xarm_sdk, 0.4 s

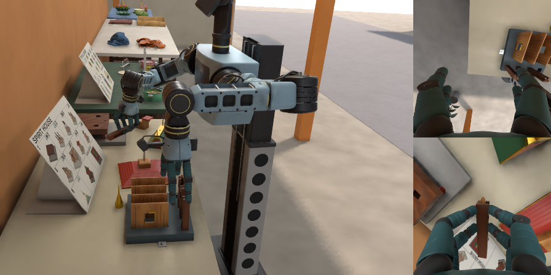R 375 -213 862, 14 -15 -98, -70 68 -21, 12, tips 19 -14 130, 19 15 131, -19 15 130, -19 -14 129. L 303 505 1007, 0 0 -100, 0 -100 0, 112, tips 19 66 131, 19 -66 131, -19 -66 131, -19 66 131. Base. Camera 472 1317 1500, -26 -88 -40, -96 26 6
right.set_servo_cartesian([375.1, -212.6, 861.7, -168.0, -0.4, -134.4])
right.set_gripper_position(94)
right.move_thumb(18.6, -13.6, 129.6)
right.move_index(18.6, 15.0, 130.6)
right.move_middle(-18.6, 15.0, 130.2)
right.move_ring(-18.6, -14.0, 129.5)
left.set_servo_cartesian([303.3, 505.4, 1006.6, 179.9, 0.1, 0.0])
left.set_gripper_position(850)
left.move_thumb(18.6, 66.1, 131.0)
left.move_index(18.6, -66.2, 131.0)
left.move_middle(-18.6, -66.2, 131.0)
left.move_ring(-18.6, 66.2, 131.0)
base.move(0.0, 0.0, 0.0)

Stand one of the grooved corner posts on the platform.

right.set_servo_cartesian([373.2, -224.0, 876.8, -169.9, -0.4, -151.0])
right.set_gripper_position(0)
right.move_thumb(18.6, 12.5, 115.5)
right.move_index(18.6, -25.9, 99.7)
right.move_middle(-18.6, -25.0, 101.2)
right.move_ring(-18.6, 23.1, 104.5)
left.set_servo_cartesian([303.3, 505.6, 1006.4, 179.9, 0.1, 0.0])
